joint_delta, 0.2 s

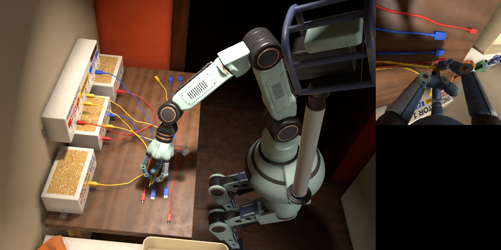R joints -18 8 115 39 34 -84, 422 242 61, 17 48 -86, 29 81 51, 17, tips 0 28 102, 11 0 142, -11 0 142. Torso joints 148. Base. Camera 345 938 1129, -2 -67 -74, -100 -5 7

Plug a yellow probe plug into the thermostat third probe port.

R513423586502487517501t500500500i477499486m523498487 B500500500
